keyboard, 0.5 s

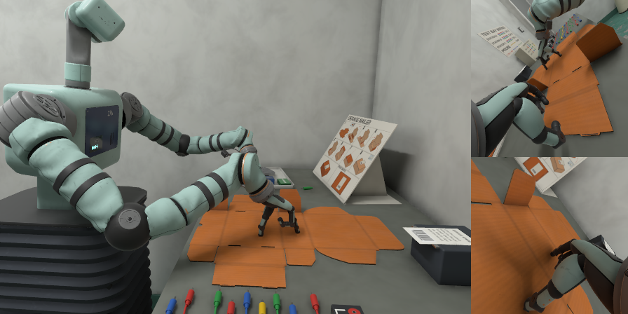R 115 357 761, 1 100 0, 98 -1 18, 61, tips 13 -11 102, 13 87 104, 5 37 63. L 66 329 1056, 8 98 -16, -42 18 89, 22, tips 13 -15 91, 14 -63 91, 5 -37 62. Base. Camera 368, 0 20 98, 100 0 0

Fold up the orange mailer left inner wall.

R> x15 L> d11 f11 w18
